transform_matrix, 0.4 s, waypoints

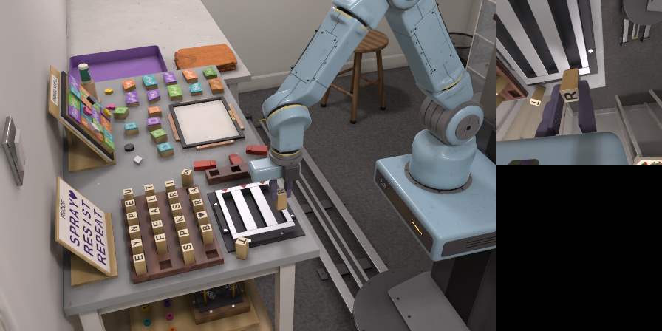R 501 86 82, 1 1 -100, -100 -3 -1, 20. Base. Camera 779 939 794, -18 -79 -58, -97 25 -3
matrix: 0.028 -1.000 0.006 0.501 -1.000 -0.028 0.007 0.086 -0.007 -0.006 -1.000 0.082; gripper: 0.020
base: 0.000 0.000 0.000

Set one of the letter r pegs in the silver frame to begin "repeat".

matrix: 0.029 -1.000 0.002 0.498 -1.000 -0.029 0.007 0.085 -0.007 -0.002 -1.000 0.079; gripper: 0.000
